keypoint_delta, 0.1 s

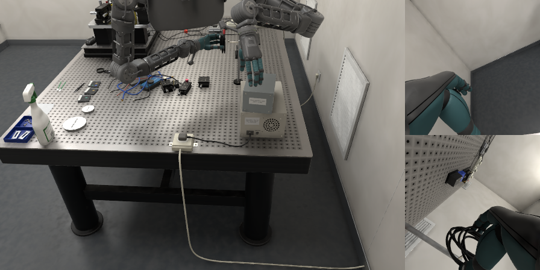R 77 709 1713, 99 1 -11, 11 1 99, 66, tips 15 8 125, 21 89 126, 4 88 125, -12 84 121. L 138 572 1086, 0 100 0, -21 0 98, 96, tips 15 12 123, 21 -106 124, 4 -106 125, -13 -107 122. Base. Camera 941, -2 61 79, 100 4 0

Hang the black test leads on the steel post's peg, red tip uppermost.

R506499499502500515499500485t500531495i500481499m500489499r501496500 L500500500 B500500500
